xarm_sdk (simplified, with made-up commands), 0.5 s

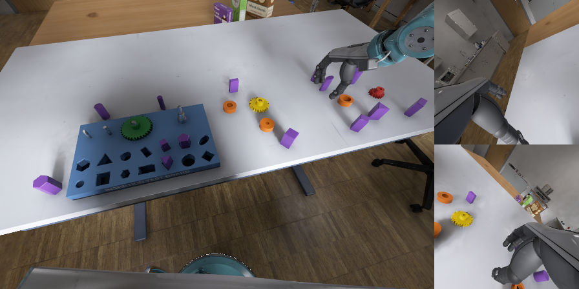R 607 -274 96, 1 1 -100, 95 30 1, 49, tips 15 15 124, 22 79 125, 4 79 125. L 373 516 221, 0 0 -100, -44 -90 0, 96, tips 15 12 123, 21 -106 124, 4 -106 125. Camera 182 3 427, 55 3 -83, 5 -100 0
right.set_servo_cartesian([606.6, -274.3, 95.9, 179.4, -0.2, 107.8])
right.set_gripper_position(431)
right.move_thumb(14.6, 15.1, 124.2)
right.move_index(21.5, 78.8, 125.0)
right.move_middle(3.9, 78.6, 125.0)
left.set_servo_cartesian([373.3, 516.3, 221.5, -179.9, -0.1, -26.4])
left.set_gripper_position(850)
left.move_thumb(15.2, 12.0, 123.1)
left.move_index(21.2, -105.7, 124.2)
left.move_middle(4.1, -106.2, 125.3)

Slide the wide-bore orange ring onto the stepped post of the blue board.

right.set_servo_cartesian([649.3, -373.9, 60.0, 180.0, 0.1, 107.3])
right.move_thumb(14.7, 15.7, 124.2)
right.move_index(21.5, 78.9, 125.0)
right.move_middle(4.0, 78.0, 124.9)
